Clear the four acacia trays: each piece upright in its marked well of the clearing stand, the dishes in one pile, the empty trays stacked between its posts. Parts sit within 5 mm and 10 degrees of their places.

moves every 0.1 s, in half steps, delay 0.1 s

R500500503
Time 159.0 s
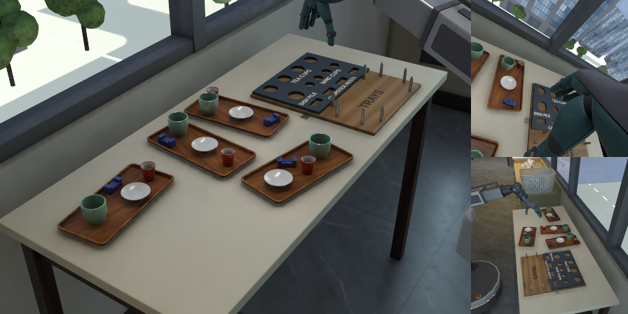C534 R551651614500600500449500586093t515490622i521603619m504605623r487605619l472601598e582608572

hold
Ri501500500r500493502l500498501
R502500501i502500500m501500500r500464501l501481507
Rm502500500r501442485l504457503
Rm502500500r503441464l509441481
Ri501500500r504464462l509453467
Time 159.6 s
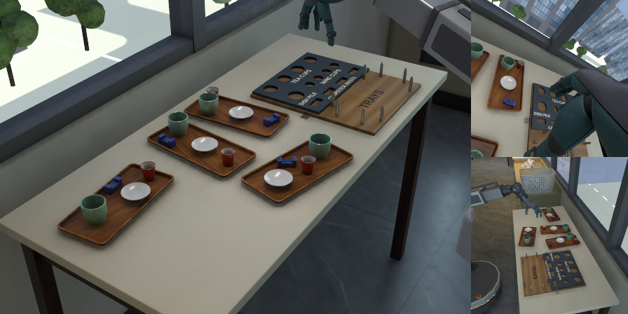C534 R551651614500600500449500586093t515490622i523603619m505605623r487556614l474569605e582608572

Rr503485473
Rl503494489
Rr500499495l502499498
R493506502l501499498
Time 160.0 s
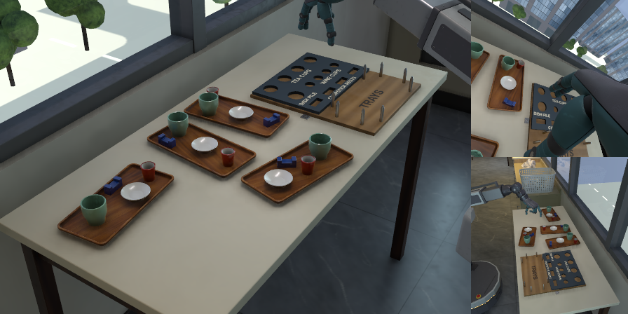C534 R551651614500600500449500586093t515490622i524603619m506605623r491532581l481533574e582608572

R482514504
R465524506r500500498
R450536507l501500499
R434554508
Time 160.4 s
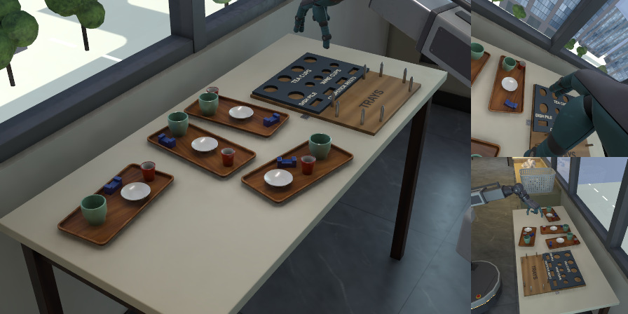C534 R545655614500600500449500586093t515490622i524603619m506605623r491532579l481532572e576612573

R423566510l501501499
R418580509
R420590507
R425598507l501500500
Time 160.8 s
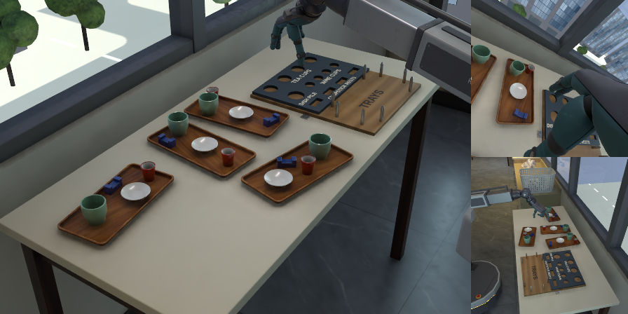C534 R531668616501600500449501586093t515490622i524603619m506605623r491532578l481532571e564621575

R432604507
R450602507
R464598505
R479588504
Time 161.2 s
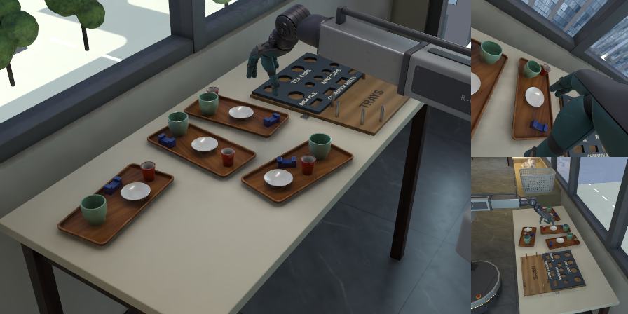C534 R517690617501600500449501586093t515490622i524603619m506605623r491532578l481532571e551639577

R490574503
R496554502t500504500i500497501m500496500
R500538500t500507500i500494502m500493500
R502522501t500510500i500491503m500490500
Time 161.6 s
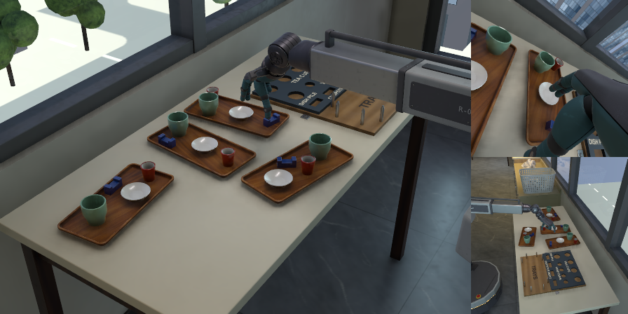C534 R513706617501600500449500586093t515491622i524603619m506604623r491532578l481532571e548653578

Rt500505501i500499500m500498500
Rt501520500i499492501m500489500r500499497l501500497
Rt500501500i500498501m500498500r500499500l501500500
Rt500502500m500497500
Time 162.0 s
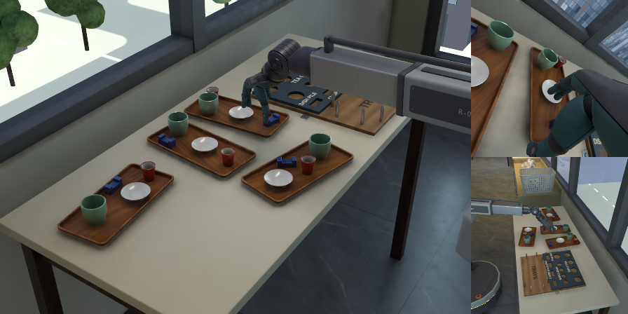C534 R513709617500600500449500586077t515503623i524596621m506595623r491531577l481532570e548656578

Rt499494499i501500500m500501500r500500501
Ri500499500
hold
R502500504t500499500
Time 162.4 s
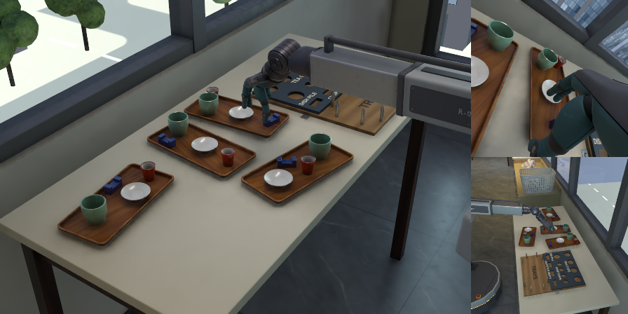C534 R513709617500600500449500586075t515503622i524593622m506593623r491531578l482532570e548656578

hold
hold
hold
R502498501 B502503500
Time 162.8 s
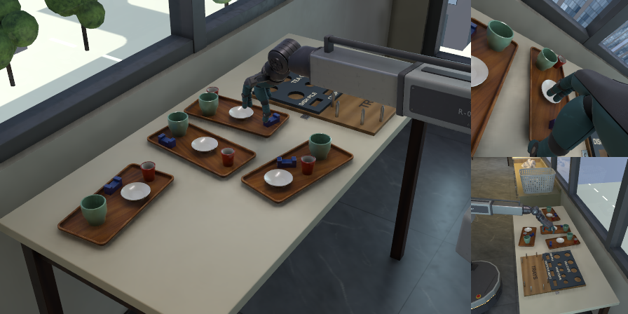C534 R513709618500600500449500586075t515502622i524593622m506593623r491531578l482532570e548656578

B508511500
B516522500
B524532500
B530541500
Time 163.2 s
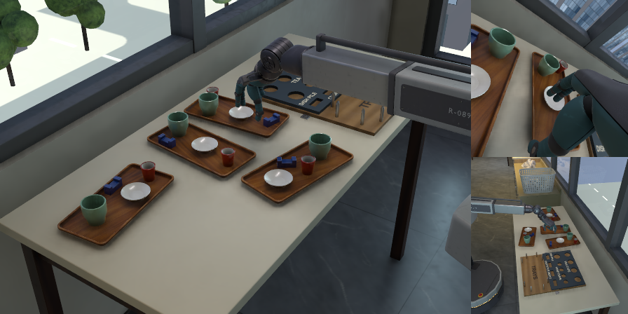C534 R506708618500600500449500586075t515502622i524593622m506593623r491531578l482532570e543656578

B534547500
B536550499
B537550499
B535548500
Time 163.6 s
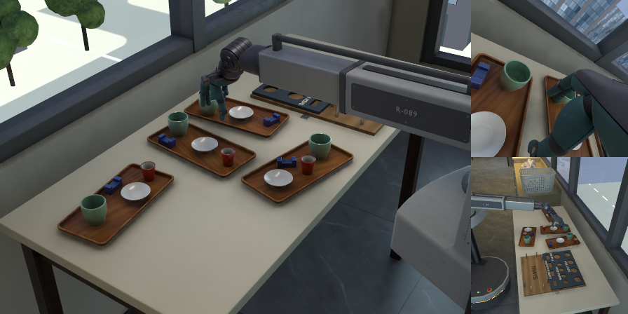C534 R481709621500600500449500586075t515502622i524593622m506593623r491531578l482532570e519656581

B532543500
B526535499
B519526499
B511516500
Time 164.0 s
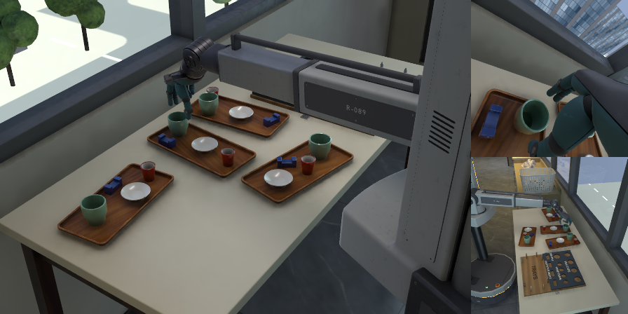C534 R458709624501600500450500586075t515502622i524593622m506593623r491531578l482532570e493655584

hold
hold
hold
hold
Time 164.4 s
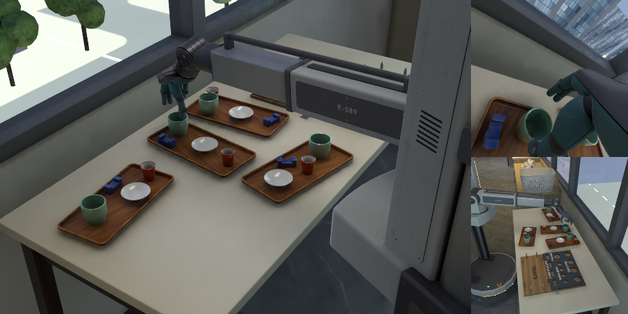C534 R457708624500600500450500586075t515502622i524593622m506593623r491531578l482532570e492655584

hold
hold
R502500501
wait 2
R506510502t500503500i500491501m500498500
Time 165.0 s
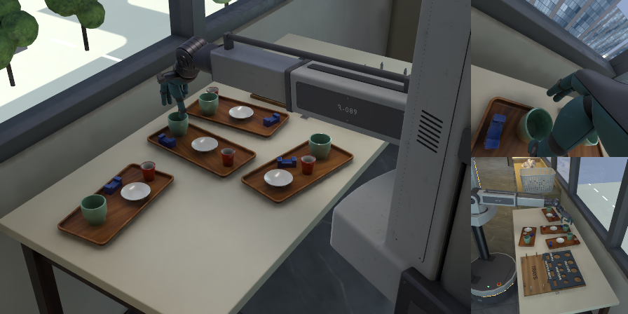C534 R457709623500600500450500586075t515502622i524593622m506593623r491531578l482532570e491656584

R509522502t500506500i500489501m500494500
R510528503t500509500m500491500
R508530503t500502500i500498500m500499500
R506528502t500505500i500496500m500499500r500500498l501500499
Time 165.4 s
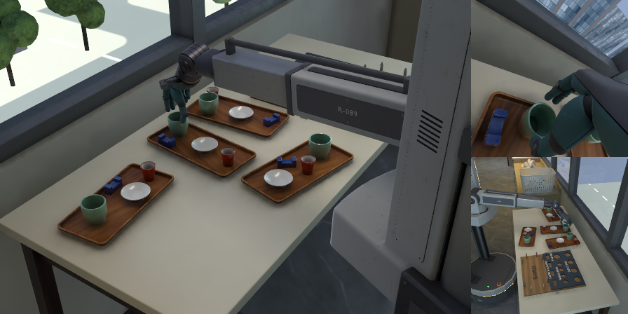C534 R458714624500600500450500586060t515509622i524582623m506586623r491531578l482532570e493660584

R503524502t500498500i500499500m500497500r500501500l500501500
R502518501t500502500m500495500r499500500
R502512501m500500499r500500501
Rt500506499i500498500m500498499r500499499l501500500
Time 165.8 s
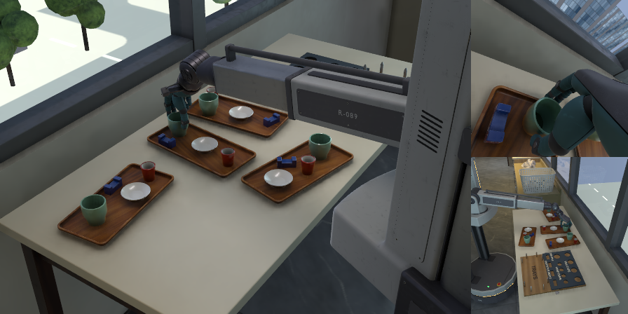C534 R459718624500600500450500586057t515510622i524581623m506583623r491532578l481533570e493664584

Rt500501500i500501500m500498500r500500499
Ri500499500m500496500
Rm500496500
Ri500499500m500495500l500500501
Rt500502500m501500500
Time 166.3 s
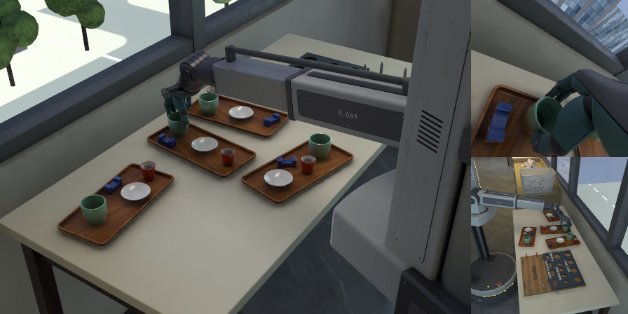C534 R459719624500600500450500586054t515511622i524580623m506580623r491531578l482532570e493664584

Rt500508499i500497500m500499500l501500500
Rt501514498i499494500m500496499r500499496l502499496
Rt501515498i499493500m500493499
Rr500499496l502499496
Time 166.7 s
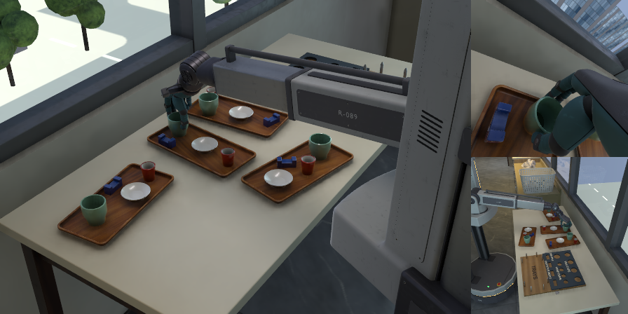C534 R459719624500600500450500586051t515514622i524580623m506580623r491531576l482532568e493664584

Ri500492500m500492499r500499496l502500496
Rt501514498r500499496l501500496
Rr500499496l501499496
R500498503t501515497r500499496l501499496
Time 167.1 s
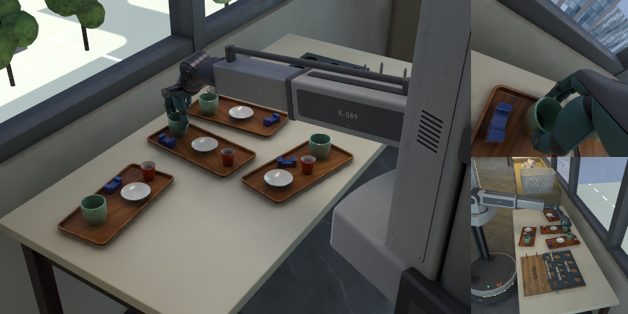C534 R459718624500600500450500586051t515513622i524579623m506579623r491530571l483531562e493664584

R500486503i499494499r500499496
R505470504r500499496l500500498
R513456510i499493499r500500496
R524446521r500500496l500501499
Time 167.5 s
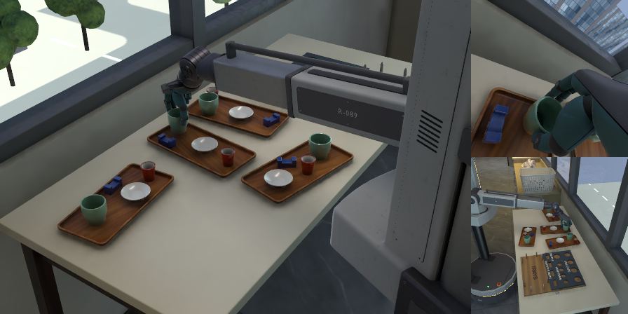C534 R459714624500600500450500586051t515514622i524579623m506580623r492528568l483530558e493662584

R541450536
R557456550
R574466568t500514498r500500497l501500500
R587470577
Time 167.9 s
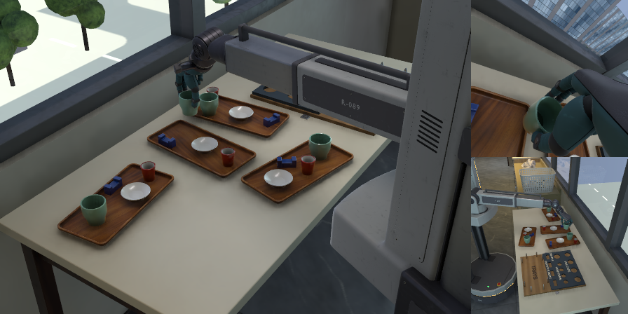C534 R469704632500600500449500586051t515514622i524579623m506580623r492529566l483531557e500653590

R595480583
R597486585
R595490586
R595494583
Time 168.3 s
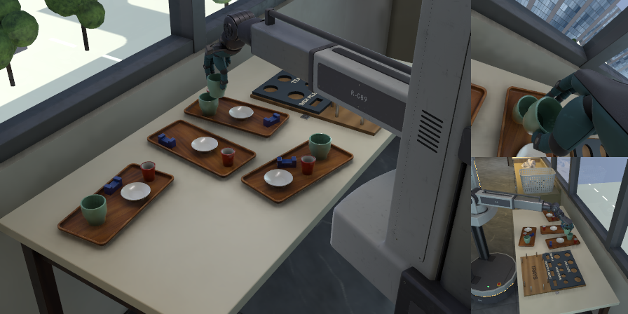C534 R489700650500600500449500586051t515514622i524579623m506580623r492528565l483531556e517649605

R597498585
R597500585
R593506582
R589512579
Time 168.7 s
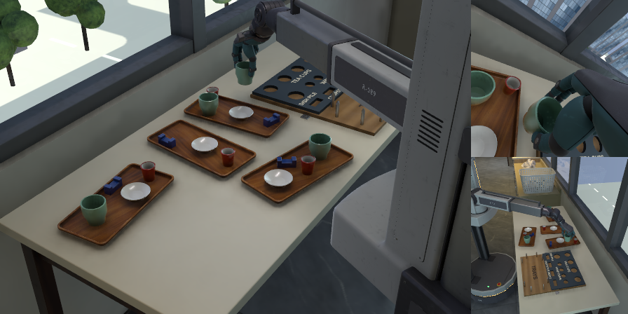C534 R512701670500600500449500586051t515514622i524579623m506580623r492528565l483531556e538649625

R576520569
R561528556
R546538539
R531544526
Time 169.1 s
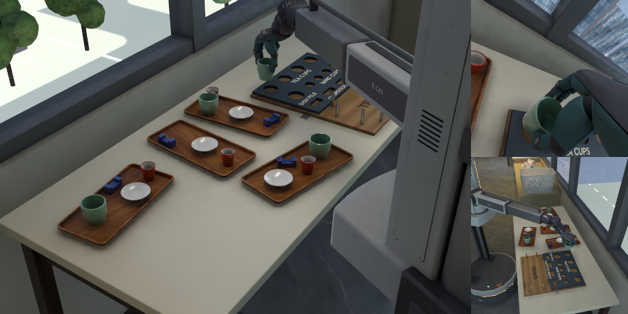C534 R524705682500600500449500586051t515514622i524579623m506580623r492528565l483531556e547652635

R513538512
R505528504
R502516501
hold
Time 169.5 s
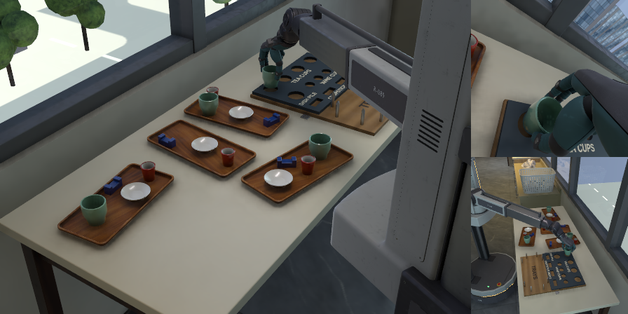C534 R527713684500600500450500586051t515514622i524579623m506580623r492528565l483531556e551660638

hold
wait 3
R498500499
hold
hold
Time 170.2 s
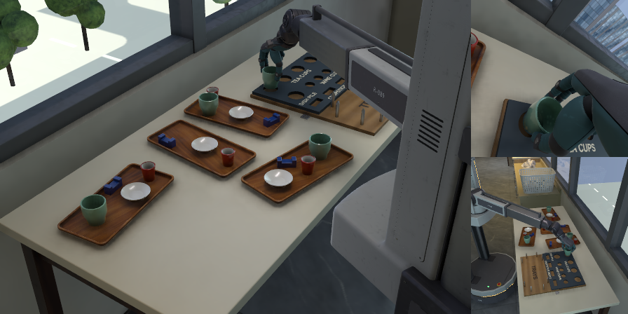C534 R527713684500600500450500586051t515514622i524579623m506580623r492528565l483531556e551660638

hold
R500500497501498498500
R498502493505498496500
R498504493505500496500
R500508497
